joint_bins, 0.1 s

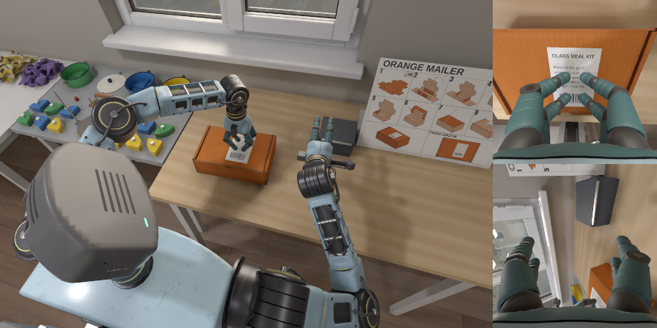R joints 11 38 -6 135 18 -74 -150, 546 -260 179, 90 2 -43, -43 -1 -91, 112, tips 18 -66 131, 19 66 131, -19 66 131, -19 -66 131. L joints 110 -2 -122 57 -54 77 -40, 547 -10 103, 0 0 -100, 2 -100 0, 12, tips 18 15 131, 19 -14 131, -19 -14 131, -19 14 131. Torso joints 612. Base. Camera -9 -245 821, 54 22 -81, 28 -96 -7

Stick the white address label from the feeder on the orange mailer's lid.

128 128 128 128 128 128 128 255 128 128 128 128 128 128 128 128 128 128 128 128 125 127 127 124 127 127 126 27 128 128 128 128 128 128 128 128 128 128 128 128 128 128 128 128
